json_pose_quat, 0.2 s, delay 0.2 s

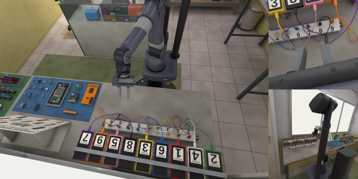R 520 -156 235, 46 -2 -89, 7 -100 5, 33. Base. Camera 890 9 908, -52 -14 -84, -14 99 -8
{"arm": {"position": [0.520, -0.156, 0.235], "rotation": [0.017, 0.971, 0.040, 0.235], "gripper": 0.033}, "base": [0.000, 0.000, 0.000]}

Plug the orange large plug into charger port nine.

{"arm": {"position": [0.480, -0.058, 0.304], "rotation": [0.031, 0.963, 0.090, 0.254], "gripper": 0.038}}
